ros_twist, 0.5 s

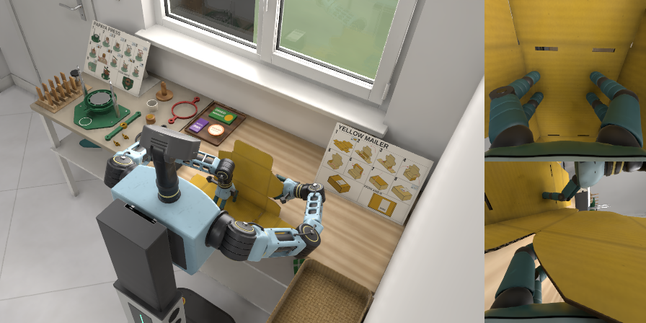R 543 -87 101, -4 93 -36, 13 37 92, 8, tips 19 -12 131, 19 13 131, -19 12 131, -19 -12 131. L 412 47 17, 0 0 -100, 100 0 0, 71, tips 19 43 131, 19 -44 131, -19 -44 131, -19 43 131. Base. Camera -531 -607 1492, 59 36 -72, 55 -84 3

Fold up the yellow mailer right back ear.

right_twist: {linear: {x: 0.030, y: -0.170, z: -0.013}, angular: {x: 0.02, y: 0.19, z: -0.31}}
right_gripper: {position: 0.007}
right_thumb: {thumb_x: 0.000, thumb_y: 0.000, thumb_z: 0.000}
right_index: {index_x: 0.000, index_y: -0.002, index_z: 0.001}
right_middle: {middle_x: 0.000, middle_y: 0.000, middle_z: 0.000}
right_ring: {ring_x: 0.000, ring_y: 0.000, ring_z: 0.000}
left_twist: {linear: {x: 0.000, y: 0.000, z: 0.000}, angular: {x: 0.00, y: 0.00, z: 0.00}}
left_gripper: {position: 0.070}
left_thumb: {thumb_x: 0.000, thumb_y: 0.000, thumb_z: 0.000}
left_index: {index_x: 0.000, index_y: 0.000, index_z: 0.000}
left_middle: {middle_x: 0.000, middle_y: 0.000, middle_z: 0.000}
left_ring: {ring_x: 0.000, ring_y: 0.000, ring_z: 0.000}
cmd_vel: {linear: {x: 0.000, y: 0.000}, angular: {z: 0.000}}
